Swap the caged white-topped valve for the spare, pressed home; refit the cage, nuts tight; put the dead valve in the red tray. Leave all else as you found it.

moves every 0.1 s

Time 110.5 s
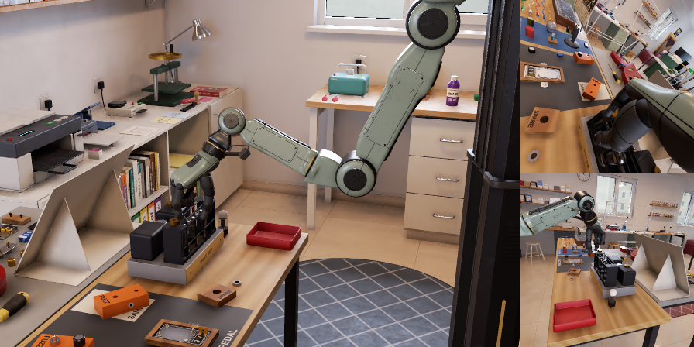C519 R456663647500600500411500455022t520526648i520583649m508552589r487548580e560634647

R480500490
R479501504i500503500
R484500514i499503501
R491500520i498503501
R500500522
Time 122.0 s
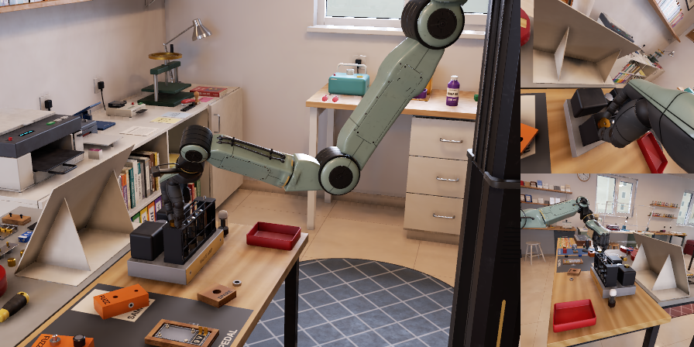C519 R444664647500600500460500592009t517536648i521574650m508554575r487552567e545627632

R500500500500520500500
R500499500500519500500
R500499500500518499500
R500500500500512499500
Rt514526491i504477492
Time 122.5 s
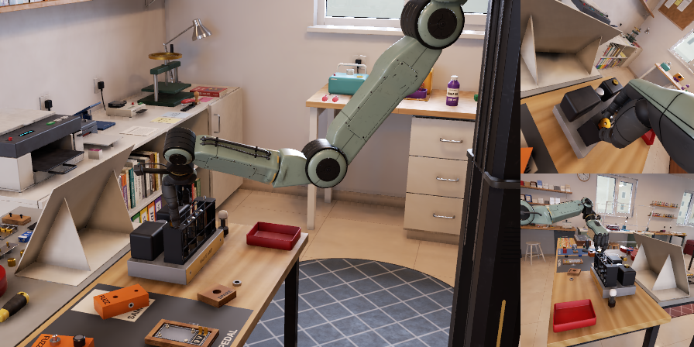C519 R444664647500600500486500599009t515535648i521574650m508554575r487552567e537621630

hold
hold
R500499500500502500500t516526491
R500499500500509500500
R501500499500517500500
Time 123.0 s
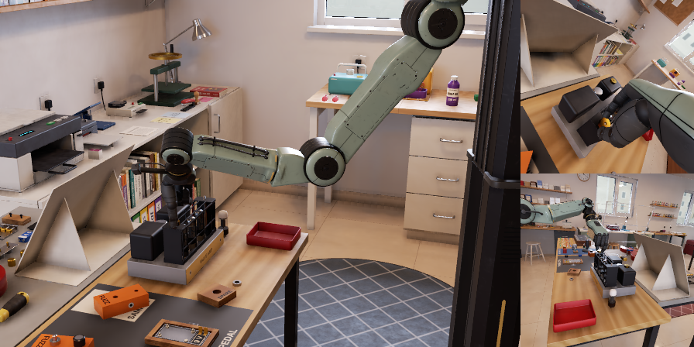C519 R444664647499600500495500600008t523536648i522574650m508554575r487552567e536620629

R501500500500520499500
R502500500500492500500t501520493i503477491
Rt490513496i503476491
R505499496500494500500t490503500i503480492
Rt490502500
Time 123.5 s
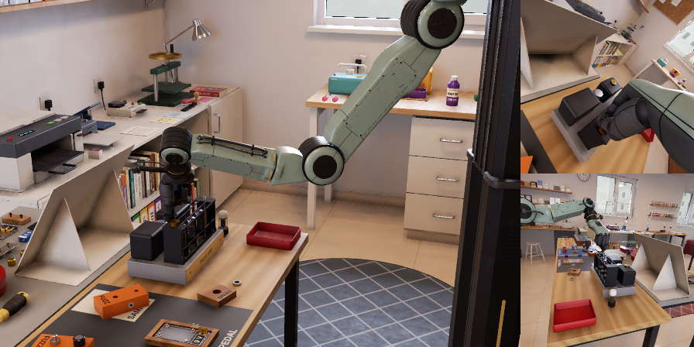C519 R443664648498600500492500600000t532558642i522567649m508554575r487552567e535620630

Rt490504499i504479492
hold
R502499499500500500500t491504499i504478491
R501499499i502477490
Rt491506498
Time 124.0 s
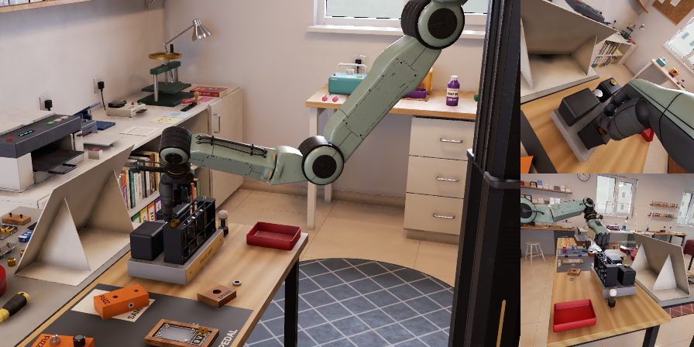C519 R443663648498600500492499600000t533556643i529566650m508554575r487552567e535619629

hold
R500501501t489509497
Ri494479490
hold
Rt490508496i493480491
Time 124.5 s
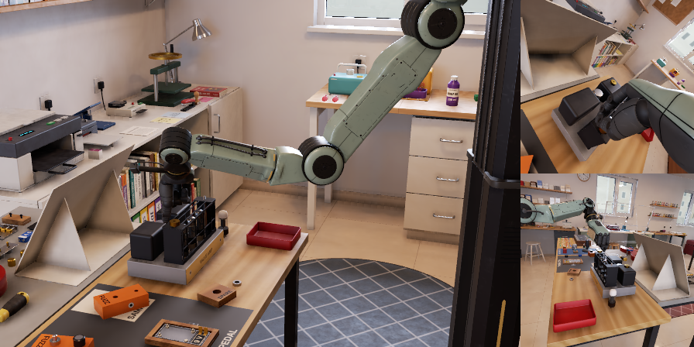C519 R443664648498600500492499600000t536554644i535564650m508554575r487552567e535619629

Rt489503498i491485493m500500502r500499502
Rt486488502i490503499m500499507r500498506
Rt488472504i494520502m500497510r500497511
Rt490469505i495525503m500500508
R504500497t488469505i497519502m499500508r500499506
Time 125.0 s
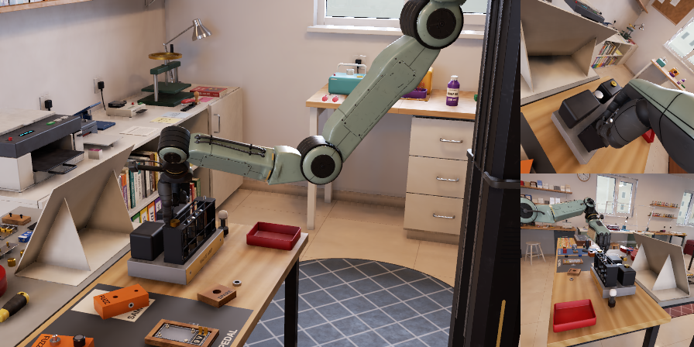C519 R442663648498600500492500600013t525536646i520584652m508552585r487549578e534619630

Rt487471504m499501504
Rt494489502
Rt500502501m500500501
R500501502t503508500
Rt503508500
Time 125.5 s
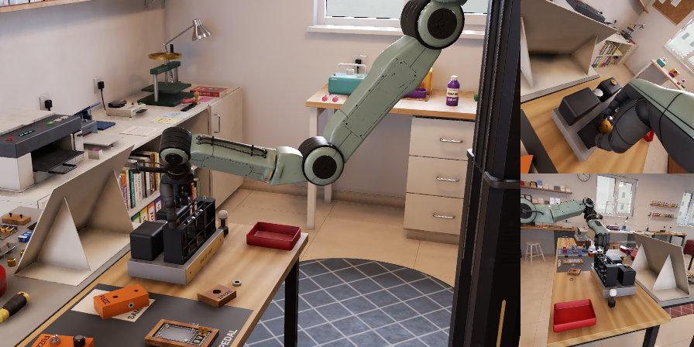C519 R443664648499600500492499600028t518524648i520588652m508553589r487548579e535620629

hold
hold
hold
hold
R501492499500499499500
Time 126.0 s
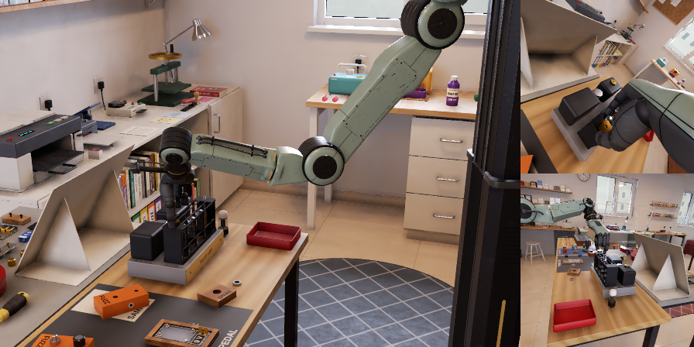C519 R443663648499600500492499600025t519527649i520588652m508553590r487548579e535620630

R503484499500497499500
R502483504500492500500t500501500
R500487512500487500500
R498492516500484500500
R498497517500483500500
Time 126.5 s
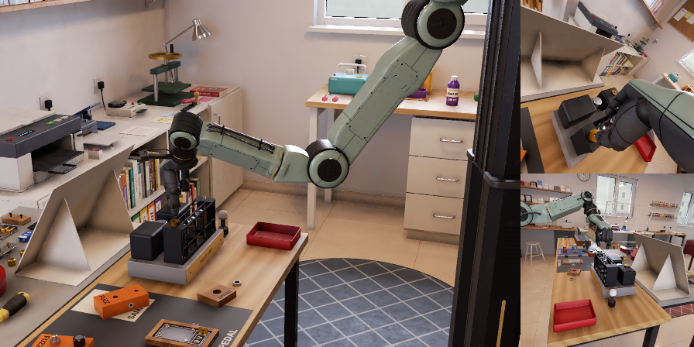C519 R443656653499600500471500596024t519527649i520589652m508553590r487548579e538622632

R498500517500482500500
R498500517500482500500
R498500517500482500500
R498500517500482500500
R498500517500482501500
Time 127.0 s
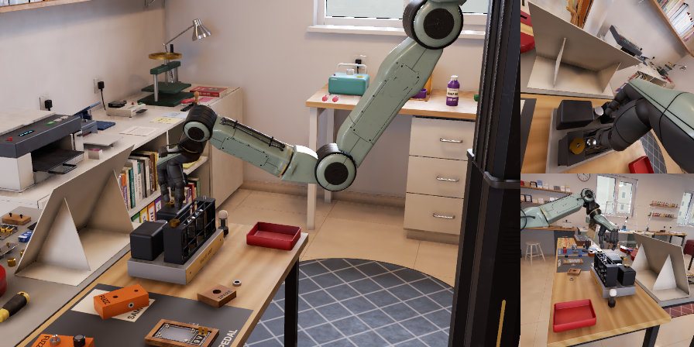C519 R442656662500600500440500580024t519527649i520589652m508553590r487548579e545627639

R498500517500482501500
R498500517500483500500
R498500517500483500500
R498500517500482501500
R498500517500482501500
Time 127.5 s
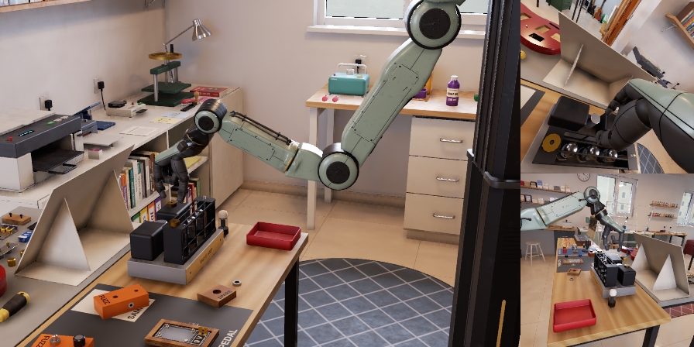C519 R440656670500600500418500557024t519527649i520589652m508553590r487548579e548628646

R498500517500482500500
R498500517500482500500
R498500517500483500500
R498500517500483500500
R498499517500482500500
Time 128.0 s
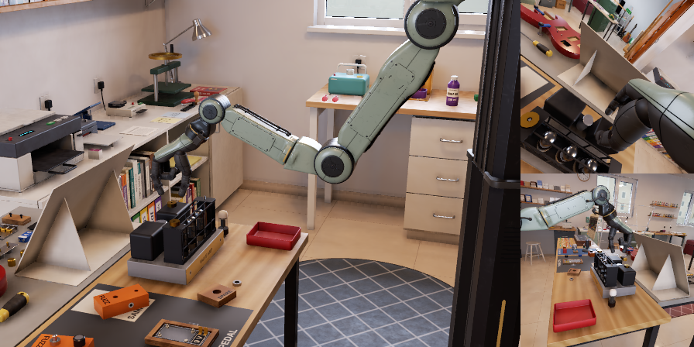C519 R439657681500600500403500523024t519527649i520589652m508553590r487548579e547627653

R498500518499482500500
R498500518499482500500
R498500517500482501500
R498500517500482501500
R498500517500483500500
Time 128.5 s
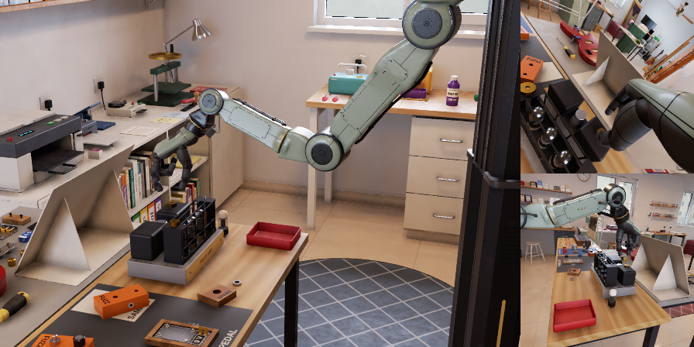C519 R437657690500600500401500488024t519527649i520589652m508553590r487548579e543622663

R498502515500484500500
R499506513500486500500
R500510509500492500500
R499512504500496500500
R500508501
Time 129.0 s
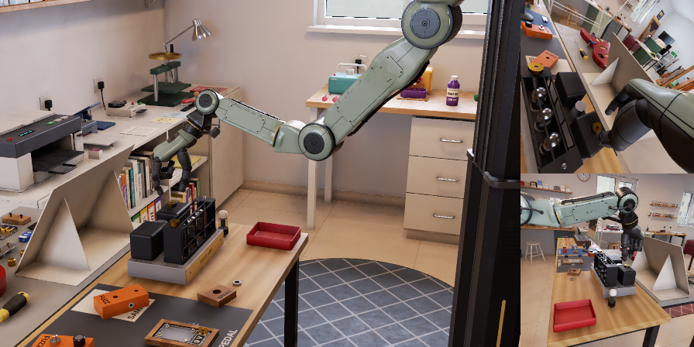C519 R437661695500600500405500470024t519527649i520589652m508553590r487548579e539617669

R500502500
hold
hold
R500508500
R499515501
R499516501
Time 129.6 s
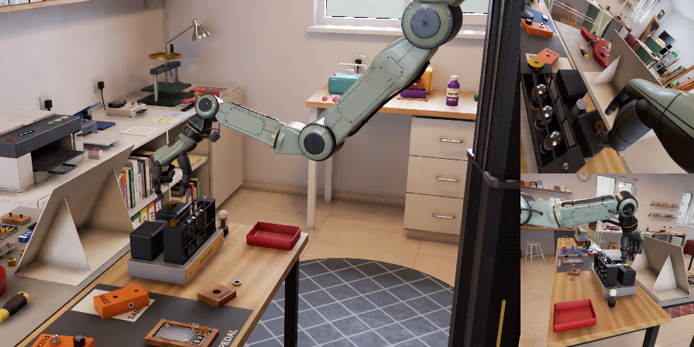C519 R436665695500600500404500470024t519527649i520589652m508553590r487548579e539617669

R499514501
R500513501
R500510500
R500506500
hold
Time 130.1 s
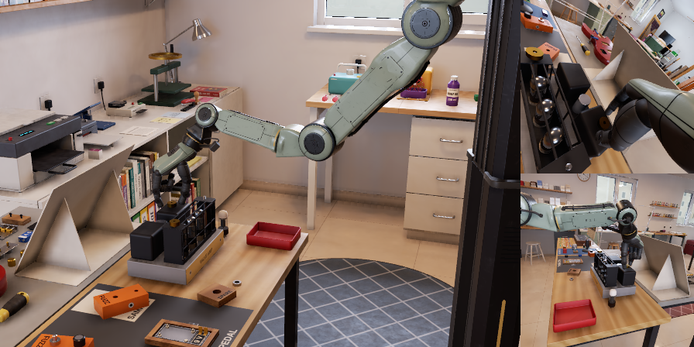C519 R436671696500600500404500470024t519527649i520588652m508553590r487548579e539618669

hold
Rt500501500i500494500
Rt500504500i501491500
Ri501491500
Rt500504500i501491500
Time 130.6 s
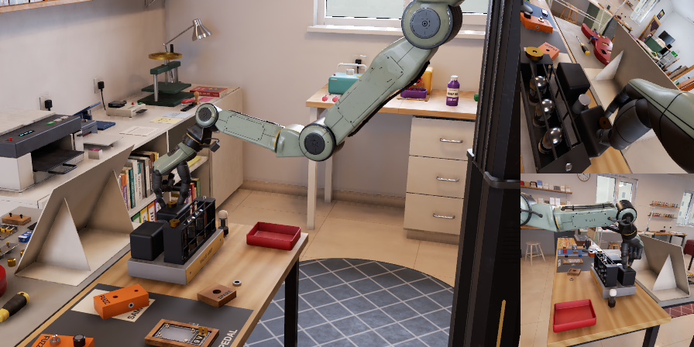C519 R436671696500600500404500471016t519531649i521581652m508553590r487548579e540618669

Rt500503500i501492500
Rt500503500i501492500
Rt500504500i501491500
Rt500501500i500494499
Rt500505499i501491497m500500498r500500499
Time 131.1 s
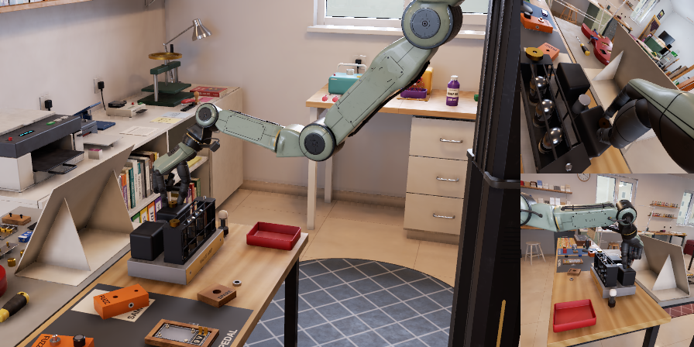C519 R436670696500600500404500471012t519531649i521573653m508553589r487548579e540618669

Rt501509497i502487495m500500496r500500496
Rt501512497i502490496
Rt501511497m500500496r500500496
Rt501509498i501490497m500500496r500500497
Rm500500496r500500497
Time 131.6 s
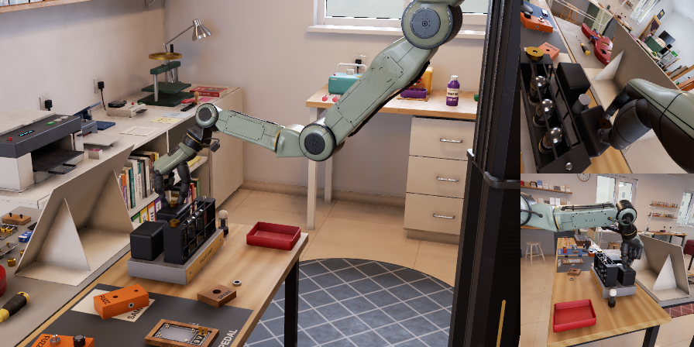C519 R436671696500600500404500471011t519532648i522572651m508553584r487548574e540618669

Rt502509498m500500496r500501497
R500499500m500500496r500501497
R500492500i502489496r500501497
R501483500m500500497r500501497
R505473499500499500500
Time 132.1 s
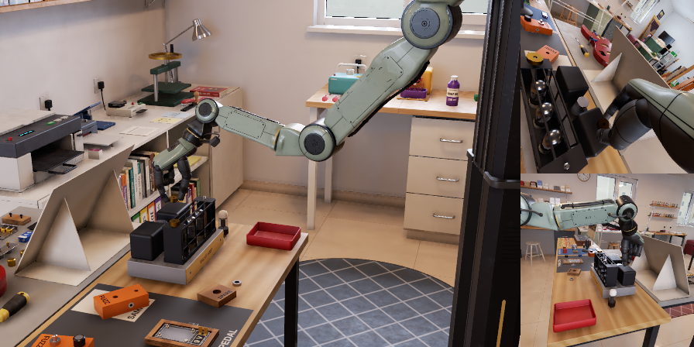C519 R437666696500600500405500470012t520531648i521571651m508553578r487550569e540618669

R513468498500497500500i501490497m500501497r500501498
R527477497500494500500
R539489496500491499500
R542497496499490499500
R536500496499491499500
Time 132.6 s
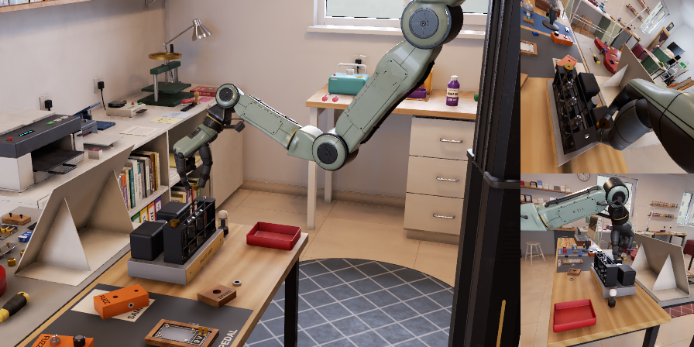C519 R454657694499600500409499458012t520531648i521572651m508554576r487551567e548624668

R523506497
R511509498500497499500
R504507500
hold
hold
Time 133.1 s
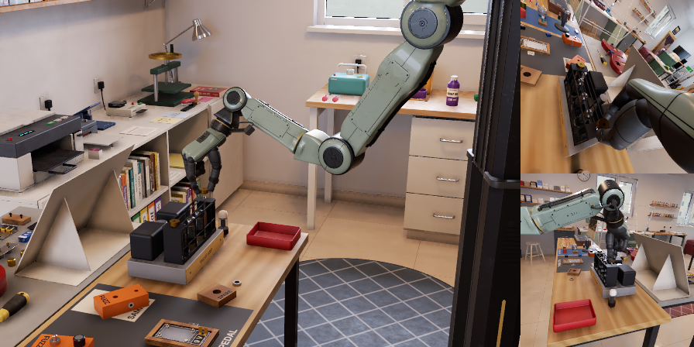C519 R458660694500600500411500454012t520531648i521572651m508554576r487551567e553626667

hold
R501503500
R501507500
R501509500
R501508500
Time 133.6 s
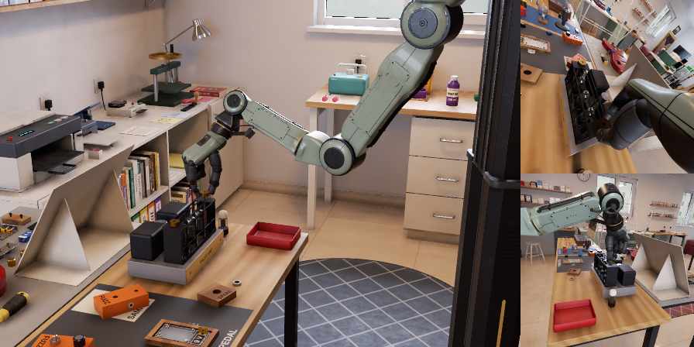C519 R459663694500600500411500454012t520531648i521572651m508554576r487551567e553627667

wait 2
R501500500
Rt501510498r500501500
Rt500508499i501492498
Rt500503500i500497500
Rt500499500i500500499r500499500
Ri500500499
Rt500498499i500500499
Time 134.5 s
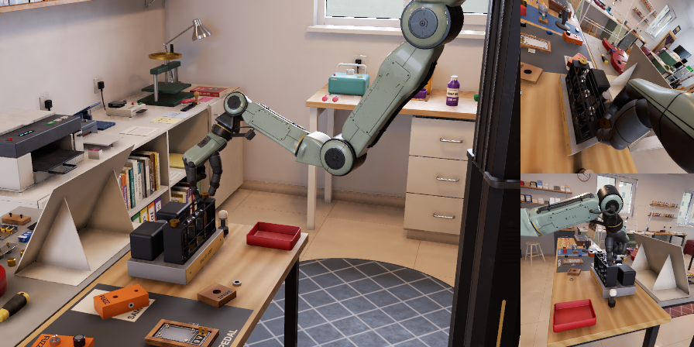C519 R459664694500600500411500454014t519531648i521574651m508554575r487551567e554627667

Rt501498500
Rt501497500i500502500
Rt500494500i499508499m500499503r500499504
Rt500492500i499514499m500499505r500499506
Rt500495500i499510499m500499510r500497508
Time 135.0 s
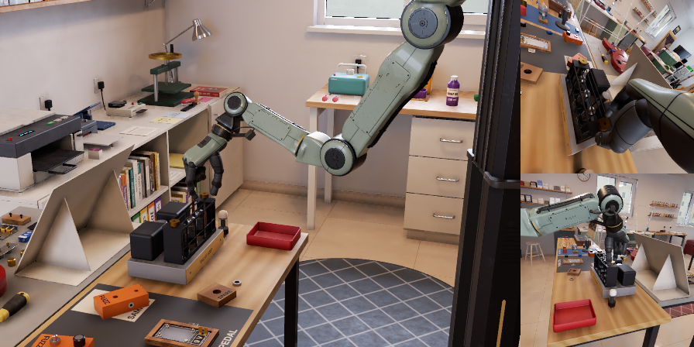C519 R459664694500600500411500454023t520525648i520582650m508553578r487550571e554627667

Ri499504500r500499507
Rt500501500m500500507r500500506
Rt500502500m500500503
Rt500503500i500499500m500500503r500500502
Rt500503501
Ri500499500
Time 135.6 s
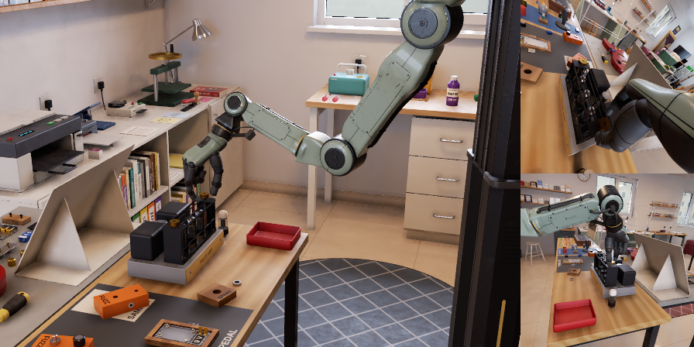C519 R459664694500600500411500454024t520526649i519587650m508552589r487548580e554627667

R501500500
R506498503
R511497507
R510498513
R507499517
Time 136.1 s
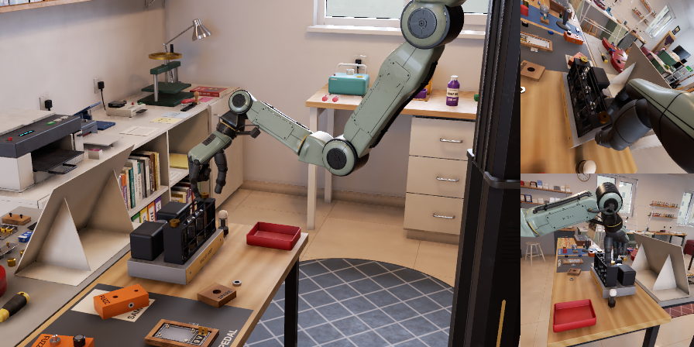C519 R463663698500600500411500454026t520527649i519591650m508552589r487548580e555627668

R510500517i500495499m500500501
R516500512i501493499
R521500502i501492499
R521500491i501492499
R514500480
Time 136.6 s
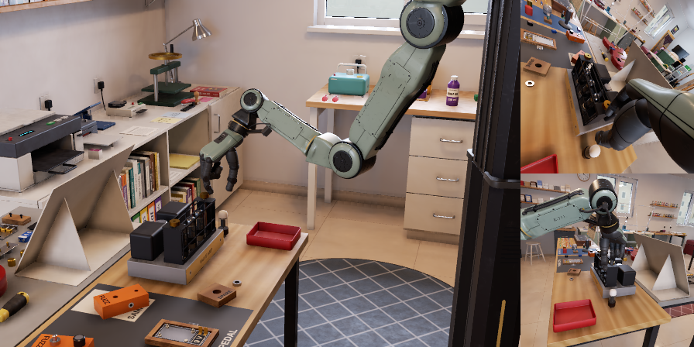C519 R471663700500600500411500455022t520526649i520584649m508552590r487548580e560629668

R503500474
R489501479i500502501
R479501489
R479500502499500500500
R484499514i499504500
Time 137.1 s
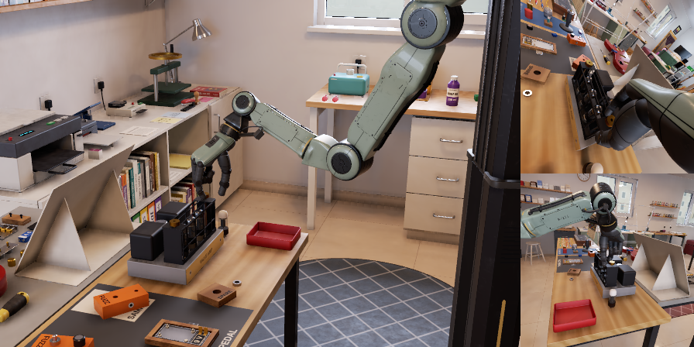C519 R464663693500600500411500454023t520527649i521586650m508552590r487548580e558629665

R491500520
R499500522i498498499
R509500519
R517500513i500494499
R522500502i500493499
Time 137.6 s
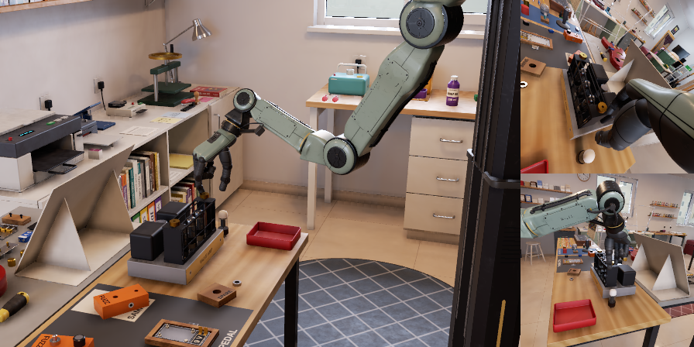C519 R466663703500600500411500455025t520527649i519590650m508552590r487548580e556627670

R522500491
R514501479i500494500
R504501474
R490501480i500501500
R480500489i500502500
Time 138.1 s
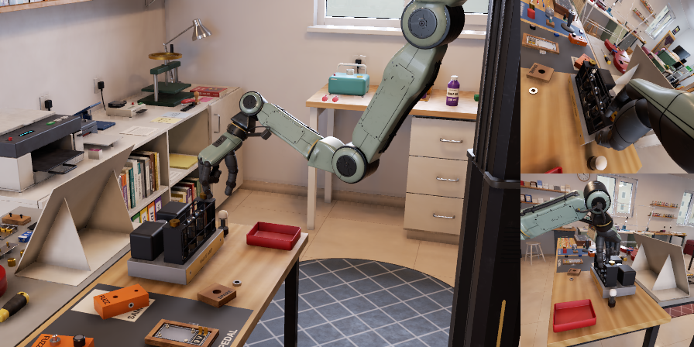C519 R469663693500600500411500454022t520527649i520582649m508552590r487548580e561631664

R479500502i500503500
R484500514i499504501
R492500521i498503501
R500500522
R509500519
